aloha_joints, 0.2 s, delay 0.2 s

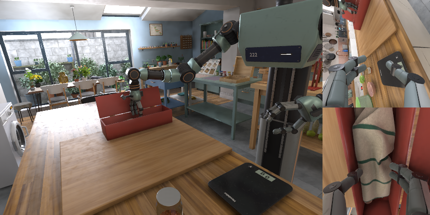R joints 35 33 62 27 -100 80, 550 -508 104, -1 0 -100, -9 -100 0, 60, tips 0 -39 145, 12 38 146, -12 38 147. L joints -36 38 141 56 -43 -25, 360 142 186, 55 -65 -52, -41 33 -85, 44, tips 0 31 146, 12 -30 147, -12 -30 147. Torso joints 896. Base. Camera 1006 386 463, -55 -78 -31, -80 59 -6
[-0.632, 0.666, 2.469, 0.974, -0.757, -0.430, 0.35, 0.000, 0.031, 0.146, 0.012, -0.030, 0.147, -0.012, -0.030, 0.147, 0.607, 0.572, 1.074, 0.467, -1.748, 1.391, 0.48, 0.000, -0.039, 0.145, 0.012, 0.038, 0.146, -0.012, 0.038, 0.147, 0.896, 0.000, 0.000, 0.000]

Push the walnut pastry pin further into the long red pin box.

[-0.633, 0.666, 2.469, 0.974, -0.756, -0.429, 0.35, 0.000, 0.031, 0.146, 0.012, -0.030, 0.147, -0.012, -0.030, 0.147, 0.606, 0.583, 1.111, 0.478, -1.782, 1.394, 0.49, 0.000, -0.041, 0.145, 0.012, 0.040, 0.146, -0.012, 0.040, 0.147, 0.896, 0.000, 0.000, 0.000]
